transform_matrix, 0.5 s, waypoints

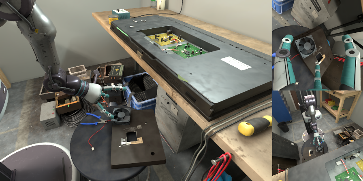R 509 -38 664, 76 -7 -65, 19 -93 32, 119, tips 0 -69 123, 59 34 123, -59 34 123. Camera 404 -490 1086, 32 70 -63, 91 -42 -1
matrix: 0.624 0.192 0.757 0.509 0.366 -0.928 -0.066 -0.038 0.690 0.319 -0.650 0.664; gripper: 0.119; thumb: 0.000 -0.069 0.123; index: 0.059 0.034 0.123; middle: -0.059 0.034 0.123

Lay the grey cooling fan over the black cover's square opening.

matrix: 0.628 0.184 0.756 0.548 0.361 -0.929 -0.074 -0.049 0.689 0.320 -0.650 0.587
